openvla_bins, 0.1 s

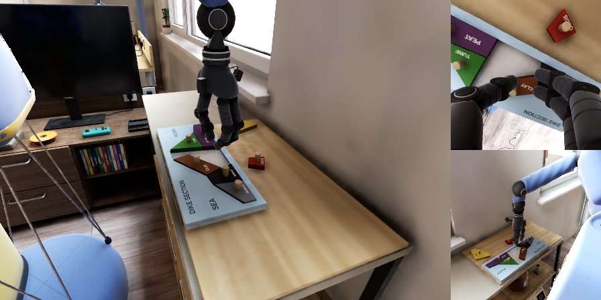R -22 -33 621, -1 87 50, 69 37 -62, 24, tips 0 -24 176, 15 22 178, -15 23 178. Camera 388, 1 -86 -50

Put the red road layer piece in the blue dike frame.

149 127 132 129 134 131 41 128 128 128 128 128 128 128 128 128
